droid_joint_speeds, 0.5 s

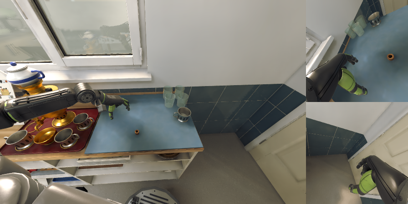R joints 126 93 -86 124 79 -104 52, 340 -441 303, -1 -1 -100, 88 -48 0, 38, tips 15 10 124, 15 84 125, 6 43 74, -10 40 66, -22 39 60. L joints 83 80 -91 117 80 -46 6, 441 302 90, 3 1 -100, -84 54 -2, 88, tips 15 5 124, 24 -98 125, 6 -99 125, -10 -40 66, -21 -40 59. Torso joints 330. Base. Head 14 43. Camera 100 20 544, 71 18 -68, 25 -97 0

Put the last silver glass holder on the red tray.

[0.00, 0.00, 0.00, 0.00, 0.00, 0.00, 0.00, 0.60, 0.000, 0.000, 0.000, 0.000, 0.000, 0.000, 0.000, 0.000, 0.000, 0.000, 0.000, 0.000, 0.000, 0.000, 0.000, 0.02, -0.17, 0.04, 0.07, -0.24, -0.12, 0.43, 0.00, 0.000, 0.010, -0.002, -0.001, -0.005, 0.000, 0.000, -0.010, 0.000, 0.000, 0.000, 0.000, 0.000, 0.000, 0.000, 0.000, 0.000, 0.000, 0.002, 0.00, 0.00]
